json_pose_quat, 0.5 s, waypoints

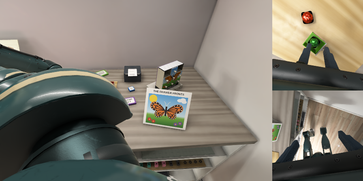R 403 -106 351, 0 0 -100, 0 -100 0, 110. L 28 608 71, 3 17 -98, 98 -19 0, 34. Base. Head 57 40. Camera 76 71 504, 42 64 -65, 84 -55 0
{"right": {"position": [0.403, -0.106, 0.351], "rotation": [0.000, -1.000, 0.001, 0.000], "gripper": 0.110}, "left": {"position": [0.028, 0.608, 0.071], "rotation": [0.056, -0.768, -0.635, -0.067], "gripper": 0.034}, "base": [0.000, 0.000, 0.000], "head": [0.988, 0.705]}

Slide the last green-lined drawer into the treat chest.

{"left": {"position": [0.045, 0.596, 0.070], "rotation": [0.150, -0.539, -0.823, -0.102]}, "head": [0.987, 0.705]}
